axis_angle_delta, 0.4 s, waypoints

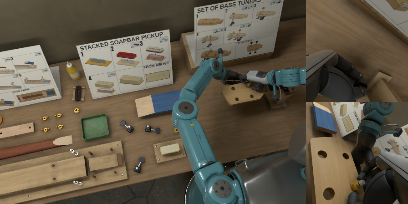R 471 -86 151, 1 0 -100, 75 66 1, 15, tips 17 26 107, 17 68 108, 7 43 74. L 520 -83 131, -25 -96 -12, -2 -12 99, 0, tips 15 -39 124, 23 -54 125, 6 -54 126. Base. Camera 57 445 1273, 36 -7 -93, -21 -98 0

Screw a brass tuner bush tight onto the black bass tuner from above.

right position: 0.3 0.2 0.1; rotation: 0.03 -0.01 1.00 29.5; gripper: 1.5; thumb: 0.0 0.0 0.0; index: 0.1 0.0 0.0; middle: 0.0 0.1 0.1
left position: 0.0 0.0 0.0; rotation: 0.24 0.81 0.53 0.1; thumb: 0.1 -1.4 -0.5; index: -0.1 0.6 -0.2; middle: -0.1 1.0 -0.5
base: 0.0 0.0 0.0
